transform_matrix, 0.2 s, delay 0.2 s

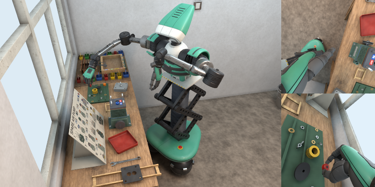R 578 -433 61, 9 -15 -98, 87 50 0, 8, tips 15 29 124, 16 61 126, 7 44 66, -10 40 59, -21 39 53. L 413 98 266, 32 -72 -61, 24 -56 79, 11, tips 69 -88 87, 29 -110 120, 5 -117 127, -18 -109 121, -42 -93 104. Base. Camera 1248 1113 1057, -50 -66 -56, -78 63 -4
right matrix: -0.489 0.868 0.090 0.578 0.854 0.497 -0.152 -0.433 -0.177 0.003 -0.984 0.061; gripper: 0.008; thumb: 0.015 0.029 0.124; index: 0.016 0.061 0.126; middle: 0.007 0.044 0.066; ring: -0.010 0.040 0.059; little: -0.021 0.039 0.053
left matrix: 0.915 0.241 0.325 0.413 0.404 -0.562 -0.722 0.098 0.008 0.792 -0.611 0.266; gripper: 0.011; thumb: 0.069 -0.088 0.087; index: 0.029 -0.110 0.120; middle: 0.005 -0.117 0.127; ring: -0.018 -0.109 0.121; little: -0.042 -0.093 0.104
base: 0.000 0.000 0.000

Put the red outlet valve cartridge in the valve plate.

right matrix: -0.489 0.868 0.089 0.578 0.854 0.497 -0.152 -0.432 -0.176 0.002 -0.984 0.064; gripper: 0.000; thumb: 0.016 0.040 0.122; index: 0.017 0.051 0.123; middle: 0.007 0.045 0.063; ring: -0.010 0.042 0.056; little: -0.021 0.040 0.052
left matrix: 0.915 0.241 0.325 0.412 0.404 -0.561 -0.722 0.098 0.008 0.792 -0.611 0.266; thumb: 0.068 -0.087 0.087; index: 0.029 -0.109 0.120; little: -0.042 -0.093 0.105
